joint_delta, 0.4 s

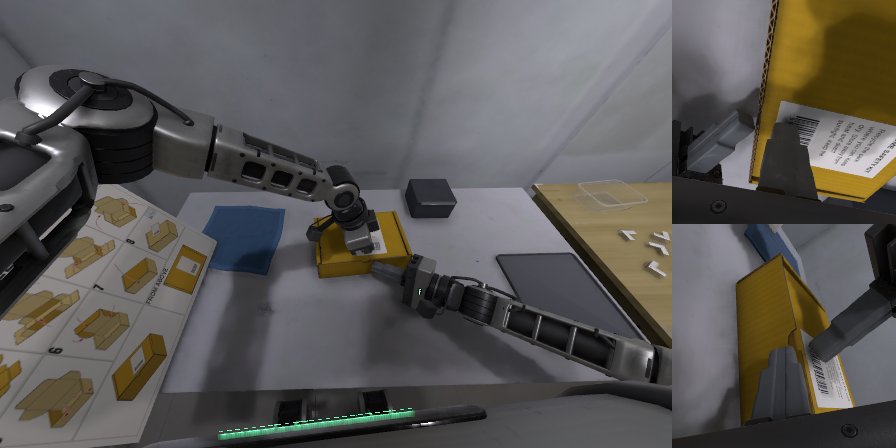R joints -2 57 -47 108 3 14 -42, 367 -130 66, 59 77 -24, 38 0 93, 0. L joints 93 -1 -122 83 103 -39 167, 409 -109 91, 0 -34 -94, 100 0 0, 0. Torso joints 445. Base. Head -5 50. Camera 116 -7 545, 63 -6 -77, -9 -100 0

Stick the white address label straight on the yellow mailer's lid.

R546492471480496496520500 L622677484726458512412511 B500500500 E500499
